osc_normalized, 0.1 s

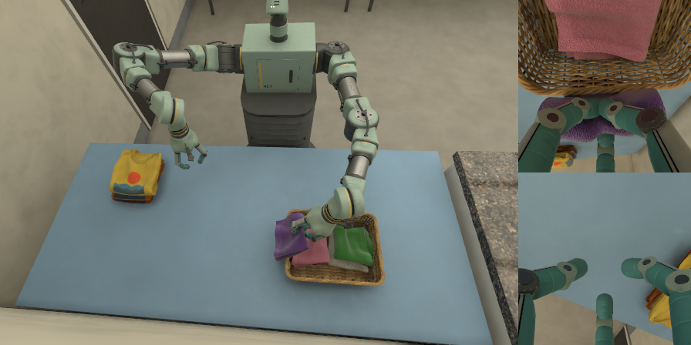R 471 -297 1007, 9 0 -100, 0 -100 0, 38, tips 0 -27 146, 23 14 147, -23 13 147. L 698 106 948, 9 -42 -90, 87 47 -14, 7, tips 0 1 145, 4 -9 147, -22 -11 144. Base. Camera 979 42 1835, -49 -10 -87, -8 99 -7

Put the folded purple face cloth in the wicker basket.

[0.000, 0.000, 0.000, 0.000, 0.000, 0.000, 0.47, 0.000, 0.000, 0.000, 0.000, 0.000, 0.000, 0.000, 0.000, 0.000, -0.001, 0.022, -0.013, -0.008, 0.003, -0.001, 0.87, 0.000, 0.000, 0.000, 0.000, 0.000, 0.000, 0.000, 0.000, 0.000, 0.000, 0.000, 0.000]
